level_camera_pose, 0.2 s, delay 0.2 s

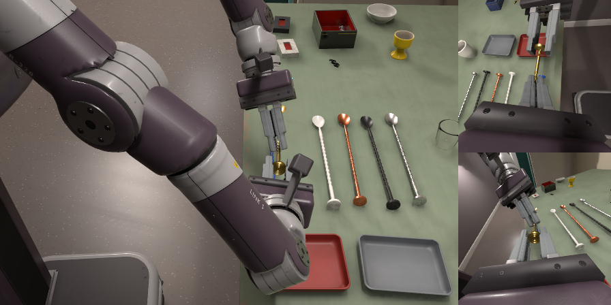R 79 539 520, 10 26 96, 99 8 -12, 24. L 85 553 592, 20 69 -70, -95 30 2, 6. Camera 665, 0 70 72, 100 0 0
R520635380510526596599508488024 L521638398520569430405530502006

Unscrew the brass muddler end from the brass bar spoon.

R520635380511526596598482494000 L521638398520569430405530502000
